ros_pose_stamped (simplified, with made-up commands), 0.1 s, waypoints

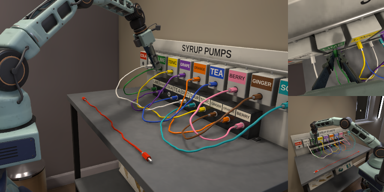R 703 333 1036, 46 -3 -89, -5 -100 1, 15. Base. Camera 49 -726 1221, 47 84 -27, 88 -48 2
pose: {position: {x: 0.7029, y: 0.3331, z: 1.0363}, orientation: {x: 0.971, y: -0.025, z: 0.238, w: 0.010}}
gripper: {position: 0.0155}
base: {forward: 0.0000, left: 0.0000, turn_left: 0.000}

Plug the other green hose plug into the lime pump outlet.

pose: {position: {x: 0.7100, y: 0.3315, z: 1.0363}, orientation: {x: 0.966, y: -0.022, z: 0.259, w: 0.006}}
gripper: {position: 0.0000}
base: {forward: 0.0003, left: 0.0009, turn_left: 0.000}
